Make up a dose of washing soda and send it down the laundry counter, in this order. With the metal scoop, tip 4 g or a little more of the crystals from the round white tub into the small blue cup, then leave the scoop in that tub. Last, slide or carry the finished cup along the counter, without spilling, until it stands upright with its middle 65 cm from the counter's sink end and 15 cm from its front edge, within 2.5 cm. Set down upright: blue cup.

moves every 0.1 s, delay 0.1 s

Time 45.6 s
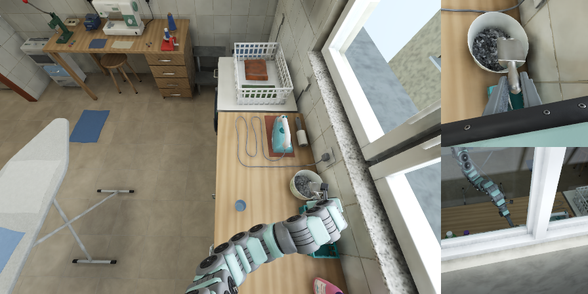C563 R612701285542585533588454507022e532657244

R506506503490488488500
R507505504490488488500
R507505504490488488500
R506505504491488488500e497508490
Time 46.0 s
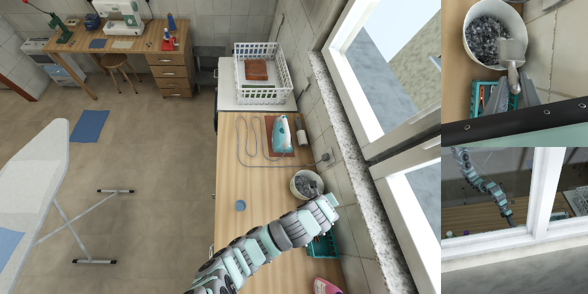C563 R615703286550582528576443530022e531660243

R505506504491487488500
R503507505490487489500
R501508506490487489500
R501510505491487489500
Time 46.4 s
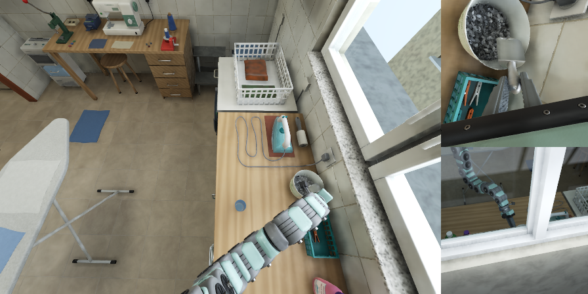C563 R617706288558577526561438549022e530663239

R501511504492488490500
R500512503493490493500
R500512504496494495500
R500512503499498498500
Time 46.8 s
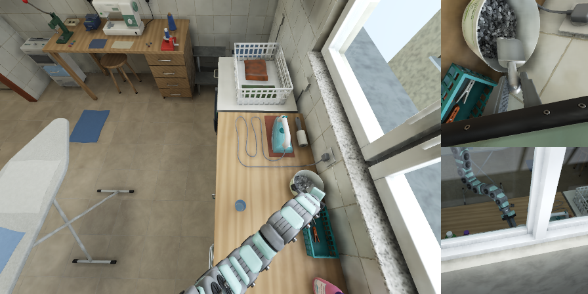C563 R617711290564572527542438567022e528666236

R499512503502501501500
R499509504504504503500
R498507505506506505500
R497505507507507506500
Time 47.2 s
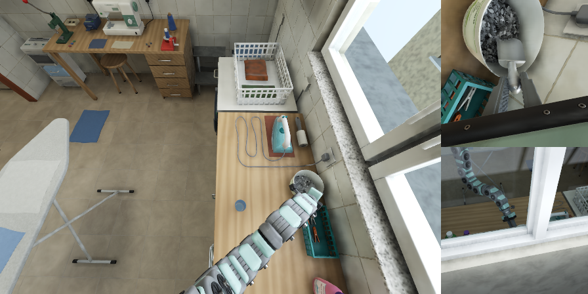C563 R617715292564572528544436563022e527668237

R497504507507508507500
R498502505506510509500
R498501503505511511500
R499500503504512512500
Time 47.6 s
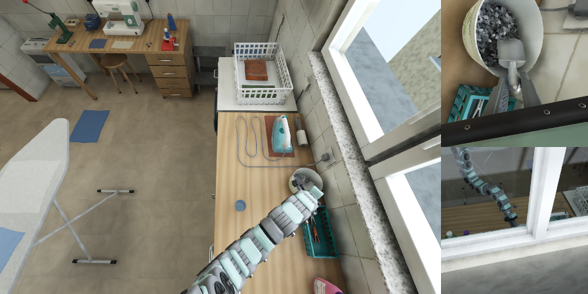C563 R616717294560575528557436552022e527667242

R499499502504513513500
R499499502504513513500
R498500501504512514500
R498500502505512514500
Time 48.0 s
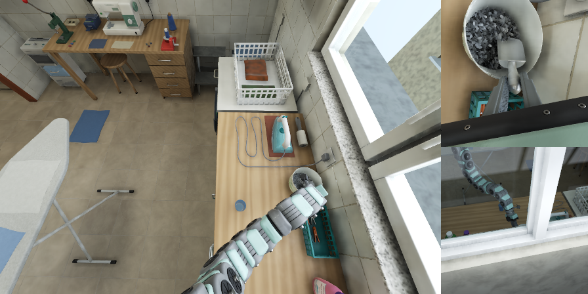C563 R616717295550584522576445536022e532662249

R499500501505512514500
R498500501505512513500
R498500501504512513500
R498500501504512513500
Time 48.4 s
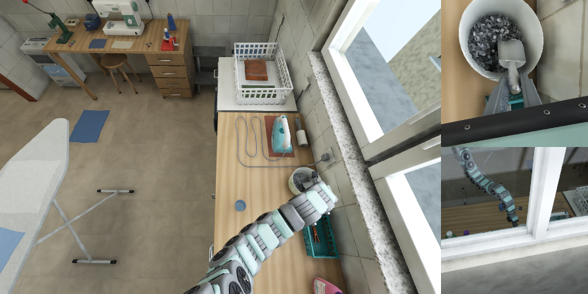C563 R615717295535591520591462515022e540656253

R499500501505512513500
R498500498508510511500
R498498498511507508500
R498498496513505505500
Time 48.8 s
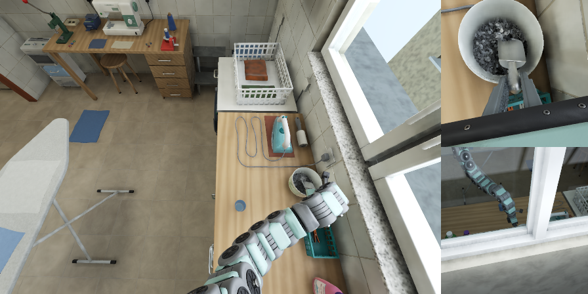C563 R614717295523594524597477497022e548652254

R500496495514504502500
R499494494515502500500
R498493493515500497500
R499492492515499495500
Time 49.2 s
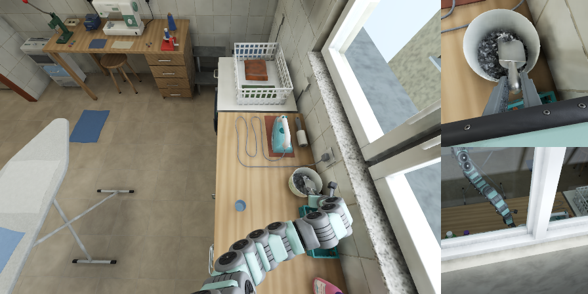C563 R614715293522589540598481489022e546655246

R500490493515498493500
R501489493515498492500
R501489495514499492500
R500492496511499494500
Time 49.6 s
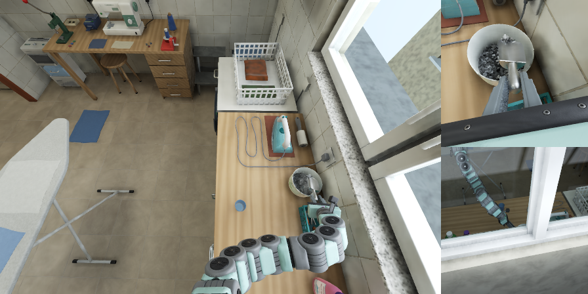C563 R614711290529574560595474486022e539661236

R500494498509499496500
R502496499
hold
hold
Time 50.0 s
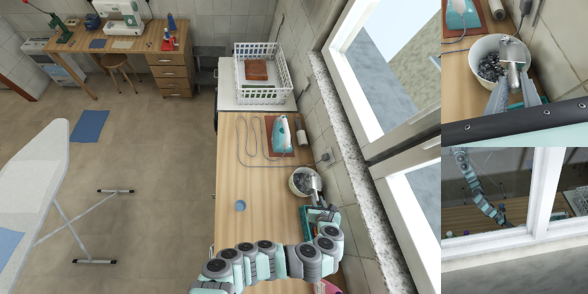C563 R614709289532566568594471484022e536664232

hold
hold
R499499499502500498500
R498498498503500496500
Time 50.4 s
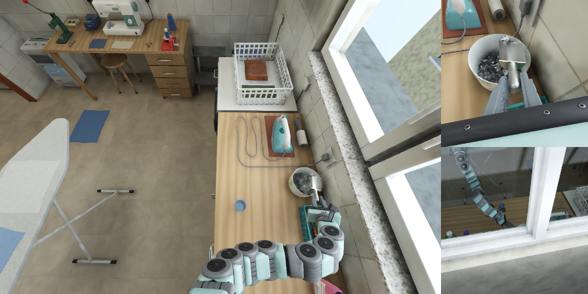C563 R614709289532566568594470484022e536664232

R496498496503499495500
R495496495504497495500
R492496492504495497500
R489496489503493499500
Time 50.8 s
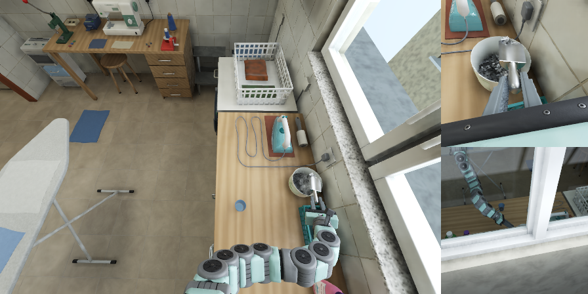C563 R612708287534561572593465485022e532666230

R486496486502491501500e505502480
R482497484502489503500
R480498482501488502500
R477499482500487501500
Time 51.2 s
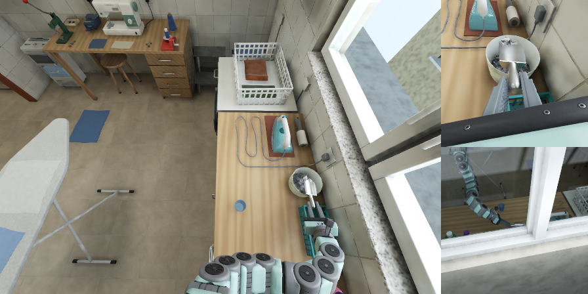C563 R605707281524559577594467497022e532667223

R475501481500485501500
R474501481501484500500
R473501480501483500500e507501472
R471501482500483500500e507501467
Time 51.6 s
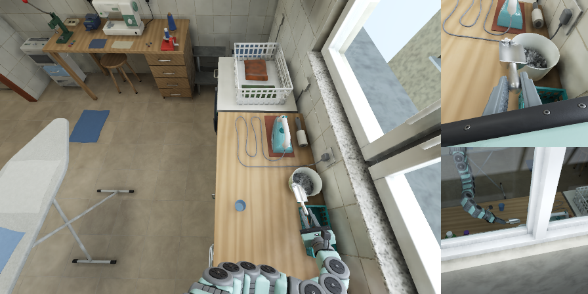C563 R596707274510559580593466514022e534667214

R471502482500483499500e506500467
R471502483501484499500e505499470
R471502484501484500500e505498474
R471501485500484500500e506496478
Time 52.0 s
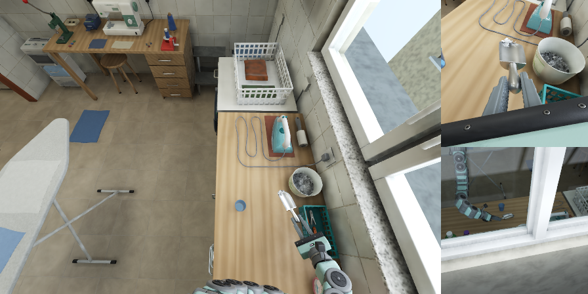C563 R583708266490559580586464537022e536668201

R471502487500484500500e505495481
R473503488501485500500e505495484
R474505489501486500500e504496486
R476506490500487499500e503496489
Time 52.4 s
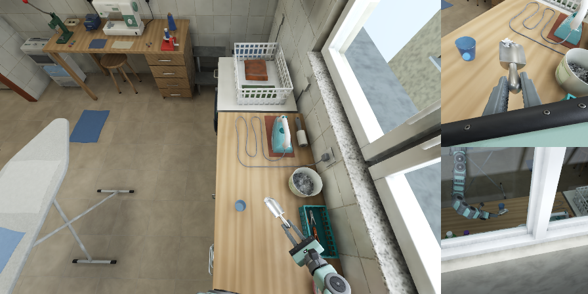C563 R571709260473558577575463554022e537666193

R477507492500488499500e502497492
R478508493500488500500e502497494
R479508493500489500500e502497495
R481507494501491500500e501498495
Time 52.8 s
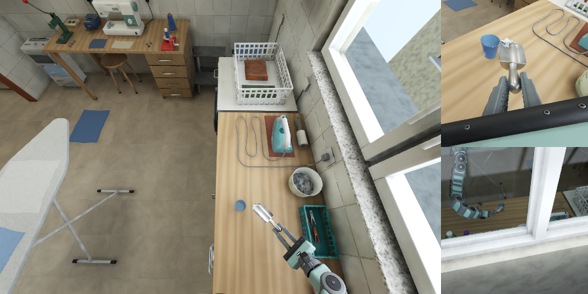C563 R562712257462559571566462566022e538665189

R485505496501493500500e501498497
R490503497500495500500e501498498
R495501499500497500500
hold
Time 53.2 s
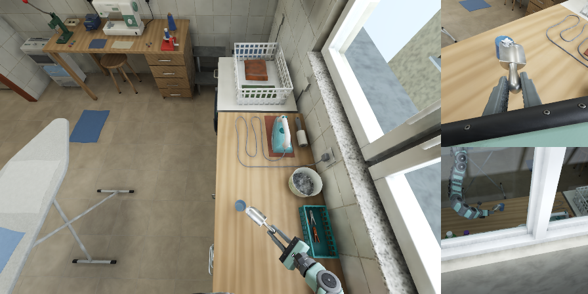C563 R556714255455559567558462572022e538664188

hold
hold
hold
hold
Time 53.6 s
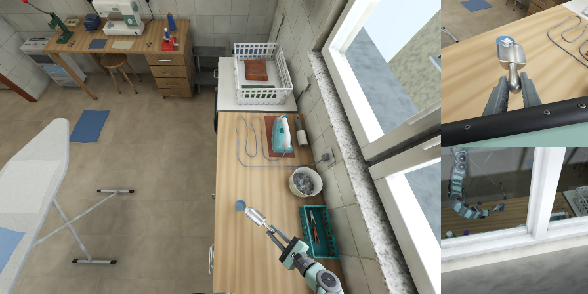C563 R555714255454559567557462573022e538664188

R498499503501499497500
R495499506503499493500e489500496
R491498510505498490500e482499492
R488498511505497487500e479498490
